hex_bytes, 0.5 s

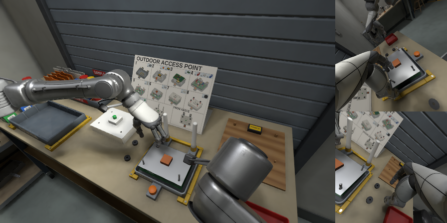R 137 450 252, 0 100 0, 45 0 89, 26, tips 14 22 134, 16 80 136, 7 47 80, -11 43 71. L -92 464 400, -1 100 -1, -88 0 47, 62, tips 12 -11 134, 26 -90 136, 7 -90 135, -11 -43 71. Base. Camera 573, -4 64 77, 100 6 0

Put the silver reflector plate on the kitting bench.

800800800800800800C0E80080080080080080080080080080080080091C4408197F57F480165C800800800800800800800800800800800800800800800
